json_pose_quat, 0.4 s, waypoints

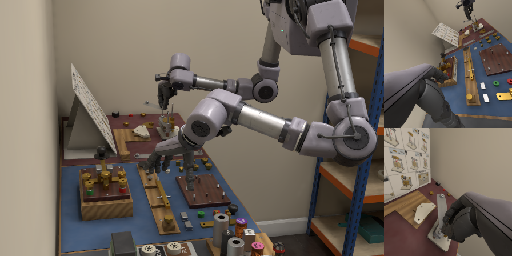R 411 -421 153, 3 -5 -100, 34 -94 6, 6, tips 15 37 123, 21 58 125, 5 58 124, -12 43 56, -28 40 51. L 368 289 188, 3 -4 -100, -64 77 -5, 96, tips 15 12 123, 26 -105 124, 5 -106 125, -16 -106 122, -40 -102 103. Base. Camera 390 1381 721, -5 -94 -34, -100 3 5
{"right": {"position": [0.411, -0.421, 0.153], "rotation": [0.027, 0.985, 0.171, 0.010], "gripper": 0.006, "thumb": [0.015, 0.037, 0.123], "index": [0.021, 0.058, 0.125], "middle": [0.005, 0.058, 0.124], "ring": [-0.012, 0.043, 0.056], "little": [-0.028, 0.040, 0.051]}, "left": {"position": [0.368, 0.289, 0.188], "rotation": [0.009, -0.340, 0.940, -0.025], "gripper": 0.096, "thumb": [0.015, 0.012, 0.123], "index": [0.026, -0.105, 0.124], "middle": [0.005, -0.106, 0.125], "ring": [-0.016, -0.106, 0.122], "little": [-0.040, -0.102, 0.103]}, "base": [0.000, 0.000, 0.000]}

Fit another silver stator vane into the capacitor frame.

{"right": {"position": [0.400, -0.441, 0.159], "rotation": [0.026, 0.997, -0.073, 0.002], "gripper": 0.000, "thumb": [0.018, 0.061, 0.113], "index": [0.020, 0.047, 0.120], "middle": [0.005, 0.046, 0.118], "little": [-0.027, 0.039, 0.051]}, "left": {"position": [0.369, 0.289, 0.189]}}
